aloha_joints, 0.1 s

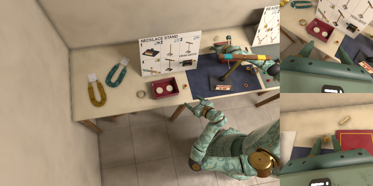R joints 81 26 -58 67 52 -82 -104, 782 -264 874, 69 -18 -70, -28 -96 -2, 34. L joints 68 48 -32 129 83 -114 -98, 577 237 1013, 78 -11 -62, -14 -99 0, 79. Torso joints 207. Base. Camera 521 698 2109, 26 -21 -94, -64 -77 0
[1.181, 0.836, -0.556, 2.251, 1.442, -1.997, -1.716, 0.71, 1.420, 0.453, -1.011, 1.161, 0.903, -1.432, -1.818, 0.31, 0.207, 0.000, 0.000, 0.000]

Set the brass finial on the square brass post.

[1.182, 0.836, -0.556, 2.252, 1.443, -1.998, -1.715, 0.71, 1.406, 0.428, -1.028, 1.093, 0.861, -1.354, -1.844, 0.29, 0.206, 0.000, 0.000, 0.000]
